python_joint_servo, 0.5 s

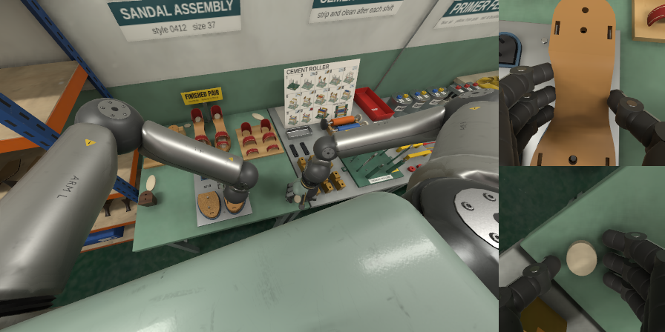R joints 82 68 -124 129 -56 -27 88, 299 -312 17, -1 1 -100, 58 81 1, 39, tips 0 -29 144, 23 27 146, 0 28 147, -23 28 146. L joints 89 -12 -125 105 -75 -46 -62, 466 -63 77, 64 -5 -77, -9 -100 -1, 46, tips 0 33 145, 23 -33 146, 0 -31 146, -23 -33 146. Torso joints 836. Base. Head -19 58. Camera 119 -25 708, 50 -17 -85, -33 -94 0
right.servo_j([1.430, 1.193, -2.168, 2.247, -0.983, -0.464, 1.542])
right.gripper.move(0.039)
right.move_thumb(0.000, -0.029, 0.144)
right.move_index(0.023, 0.027, 0.146)
right.move_middle(0.000, 0.028, 0.147)
right.move_ring(-0.023, 0.028, 0.146)
left.servo_j([1.553, -0.208, -2.176, 1.826, -1.307, -0.804, -1.082])
left.gripper.move(0.046)
left.move_thumb(0.000, 0.033, 0.145)
left.move_index(0.023, -0.033, 0.146)
left.move_middle(0.000, -0.031, 0.146)
left.move_ring(-0.023, -0.033, 0.146)
torso.move(0.836)
base.move(0.000, 0.000, 0.000)
head.move(-0.334, 1.013)

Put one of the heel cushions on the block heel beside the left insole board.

right.servo_j([1.427, 1.191, -2.170, 2.242, -0.979, -0.462, 1.537])
right.move_thumb(0.000, -0.029, 0.145)
right.move_ring(-0.023, 0.028, 0.147)
left.servo_j([1.534, -0.212, -2.192, 1.801, -1.282, -0.816, -1.104])
left.gripper.move(0.031)
left.move_thumb(0.000, 0.017, 0.141)
left.move_index(0.023, -0.022, 0.144)
left.move_middle(0.000, -0.024, 0.145)
left.move_ring(-0.023, -0.022, 0.144)
